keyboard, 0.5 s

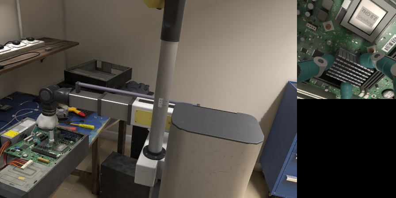R -409 689 927, -12 99 -7, -31 -11 -95, 40, tips 0 -27 146, 25 14 146, -25 15 146. Camera 784, 4 41 91, 99 -10 0

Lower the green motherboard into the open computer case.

> f1 w4 i3 l1 x15 index 0 1 0
